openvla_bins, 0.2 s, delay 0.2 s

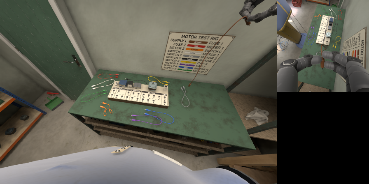R 480 -322 410, -42 56 72, 2 -78 62, 2, tips 0 -15 159, 15 6 161, -15 14 160. Base. Camera 753, -1 -62 -79

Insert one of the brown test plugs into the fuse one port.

129 129 128 128 128 128 0 128 128 128 128 128 128 128 128 128 128 128 128
